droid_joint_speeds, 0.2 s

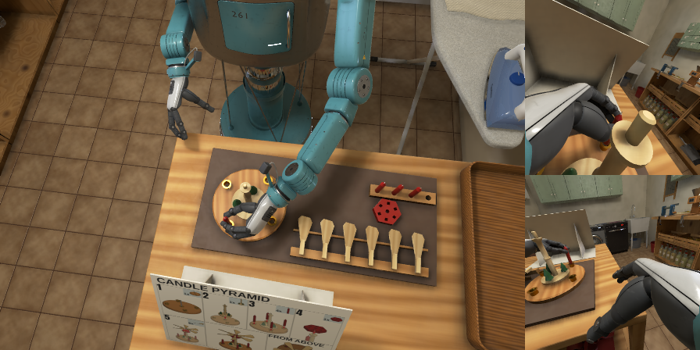R joints -28 0 -3 144 6 -49 52, 367 -168 86, 46 59 -66, 81 -58 4, 96, tips 15 -12 123, 21 106 124, 4 106 125. L joints 57 6 -44 52 78 -31 26, 660 -45 110, -2 -88 -48, -100 2 1, 8, tips 15 -35 124, 24 -58 125, 6 -59 125. Torso joints 302. Base. Camera 852 85 1034, -33 -5 -94, -7 100 -3

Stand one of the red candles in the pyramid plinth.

[0.00, 0.00, 0.00, 0.00, 0.00, 0.00, 0.00, 0.00, 0.000, 0.000, 0.000, 0.000, 0.000, 0.000, 0.000, 0.000, 0.000, -0.02, -0.04, 0.03, -0.09, 0.08, 0.02, -0.15, 1.00, 0.000, 0.000, 0.000, 0.000, 0.000, 0.000, 0.000, 0.000, 0.000, 0.000, 0.000, 0.000, 0.00]
